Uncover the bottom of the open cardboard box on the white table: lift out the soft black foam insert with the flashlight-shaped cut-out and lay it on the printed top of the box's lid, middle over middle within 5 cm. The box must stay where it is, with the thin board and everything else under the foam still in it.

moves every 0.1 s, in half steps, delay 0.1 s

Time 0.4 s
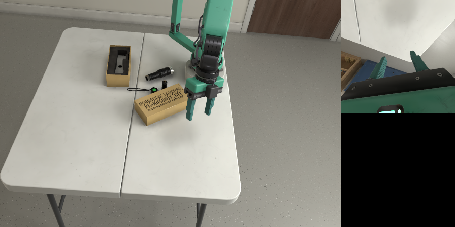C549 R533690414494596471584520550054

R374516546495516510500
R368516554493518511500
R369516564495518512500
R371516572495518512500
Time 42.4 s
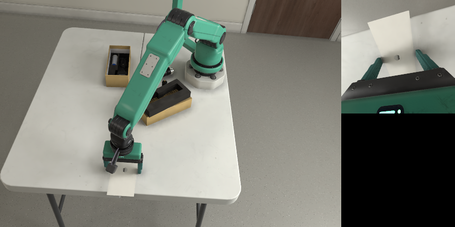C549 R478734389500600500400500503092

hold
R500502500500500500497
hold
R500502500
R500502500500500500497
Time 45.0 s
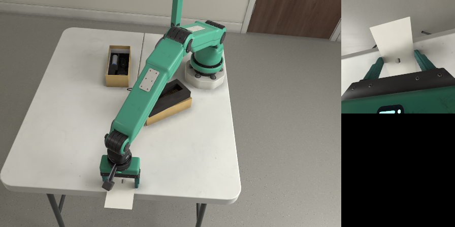C549 R477734376500600500400500504084

hold
R499500498500500500510
R501498496
R500494487
R499490475
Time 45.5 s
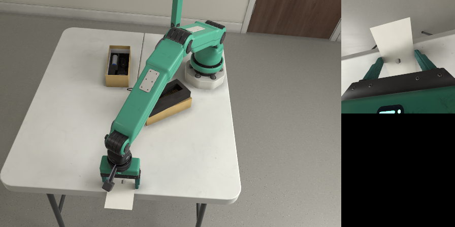C549 R477734375500600500400500504094

R499492463
R497498455
R499504461
R500510471
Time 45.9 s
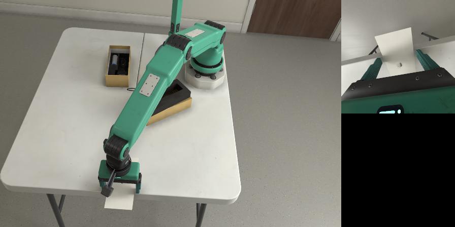C549 R477733370500600500400500504094

R501514483
R500516492
R499514496
hold
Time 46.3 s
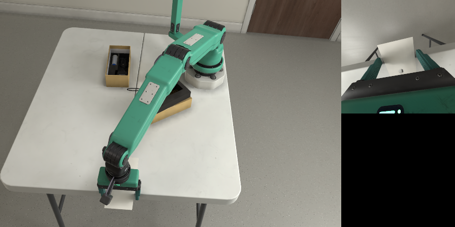C549 R477735366500600500400500504094

hold
hold
R500500500500500500496
hold
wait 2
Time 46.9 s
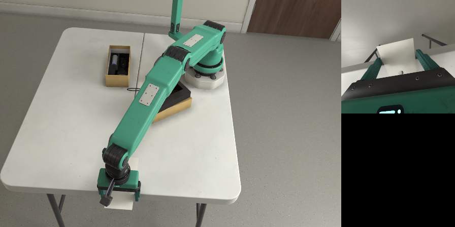C549 R477736366500600500400500504094

R500500500500500500496
hold
R500500500500500500496
hold
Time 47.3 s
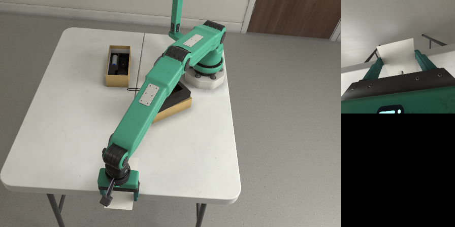C549 R477736366500600500400500504086

R500500500500500500496
hold
R500500500500500500496
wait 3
R501490502
R499480504
R496470507
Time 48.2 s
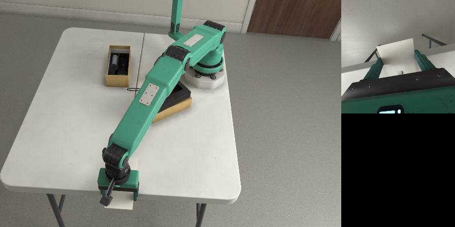C549 R477735366500600500400500504084

R492464515
R487460527
R484456536
R482460543
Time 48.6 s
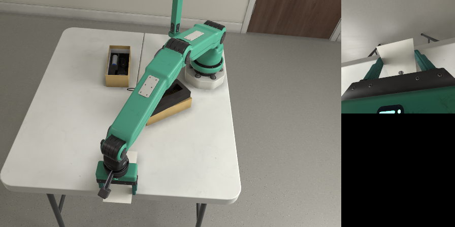C549 R475729369500600500400500504084

R482468543500498500500
R486480531
hold
hold
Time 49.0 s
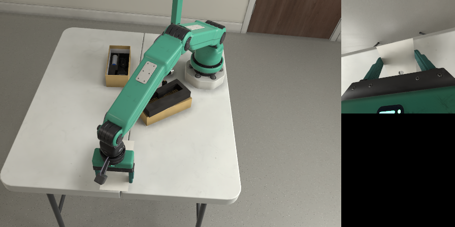C549 R473724375500600500400500503084

hold
hold
R485486521
R471474544500498500500
R455460572
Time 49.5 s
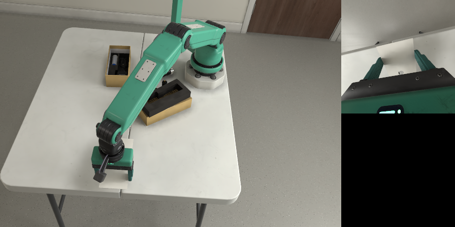C549 R471723377500600500400500503084

R449458588500496500500
R442460605
R441464616502496499500
R443468624
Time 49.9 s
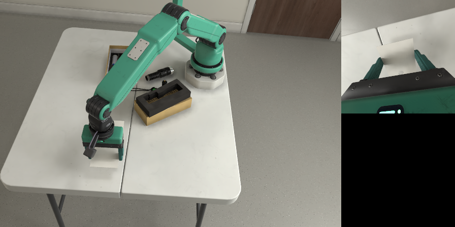C549 R462716392500600500400500501084

R449474628502496499500
R454480631
R459484634
R465488634500498500500
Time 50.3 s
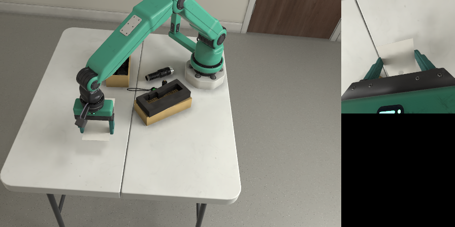C549 R454712414500600500400500499084

R470492636
R477496639500498500500
R483498639
R489500639502498499500
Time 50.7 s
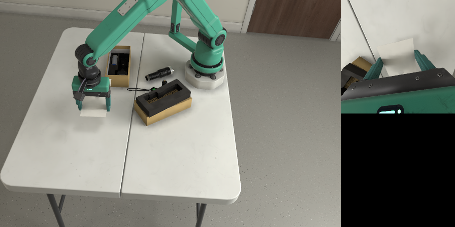C549 R449710437500600500400500498084

R494502640
R500504640500498500500
R507506640500498500500
R512508638
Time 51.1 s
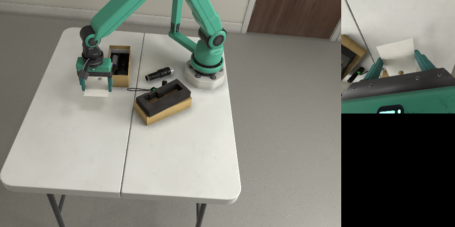C549 R448711461500600500400500497084

R516510637
R520512630501498498500
R521512617
R522514600
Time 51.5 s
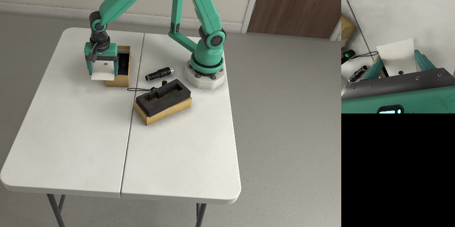C549 R450713484500600500400500496084

R518512582500500500500
R518512566
R514510552
R510508534
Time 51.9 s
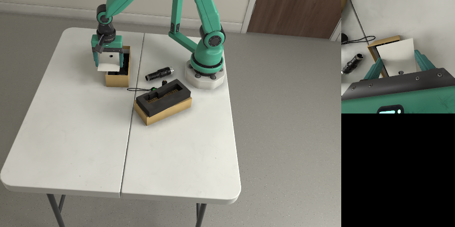C549 R454715498500600500400500496084

hold
hold
hold
hold
R509502495
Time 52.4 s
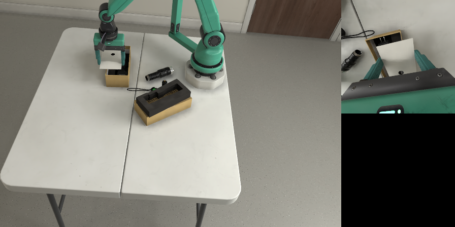C549 R455716501500600500400500496084

R518502490
R525504486
R525504486
R522506489
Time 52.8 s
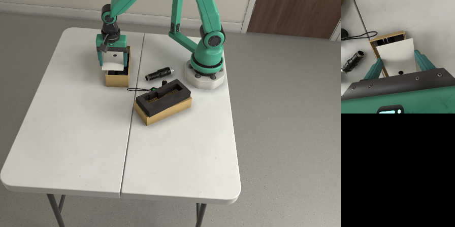C549 R457716500500600500400500496084

R518506490500502500500
R513506494
R509506495
R505504496
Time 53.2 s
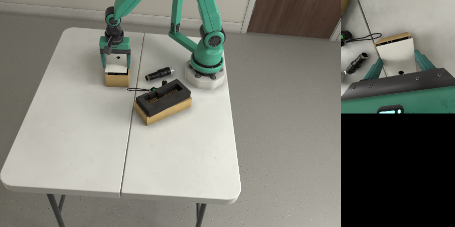C549 R460717498500600500400500497084

hold
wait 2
R502500501
R502502501
hold
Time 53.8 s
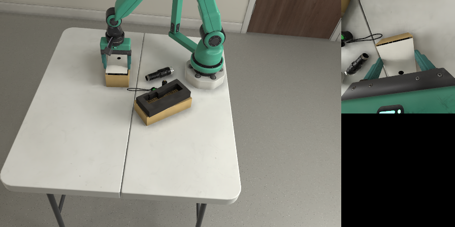C549 R461717498500600500400500497084

hold
R500500500
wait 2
R500500500500500500510
R500500500500500500505
hold
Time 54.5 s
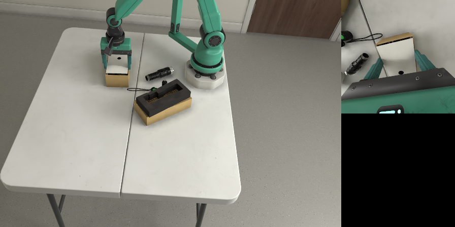C549 R461718498500600500400500497084

hold
hold
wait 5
R498470501498500509500
R496440499497500518500
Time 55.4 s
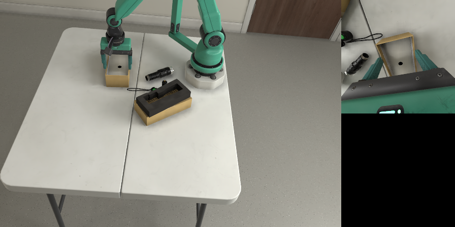C549 R461718498500600500400500497089

R491412498497500530500
R489404499495500539500
R489404499494500543500
R489408499493500546500
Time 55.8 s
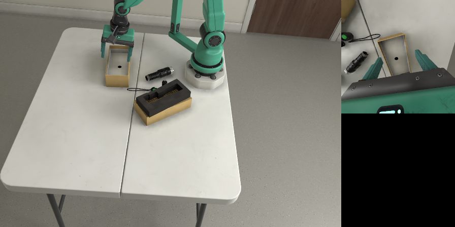C549 R460703498482598498402482497089

R489412497493500546500
R489420497494500543500
R493444498497500530500
hold
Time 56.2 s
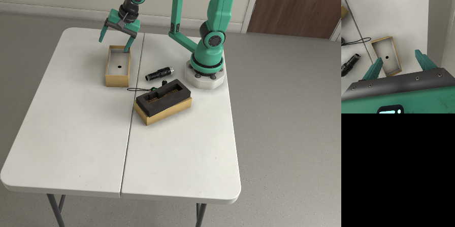C549 R458689498457590494410457498089

hold
hold
R500500500500500500500
hold
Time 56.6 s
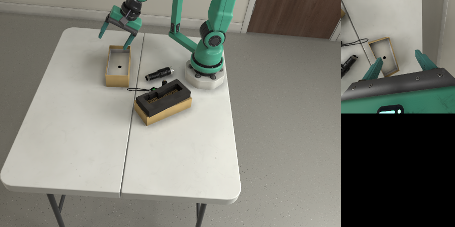C549 R458687498454588493412453498089

hold
hold
hold
hold
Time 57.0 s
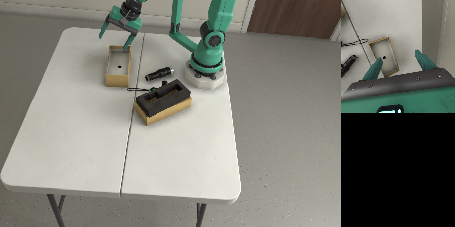C549 R458687498454588493412453498089

hold
hold
hold
hold
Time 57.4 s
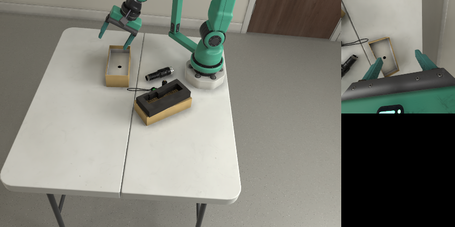C549 R458687498454588493411453498089

done
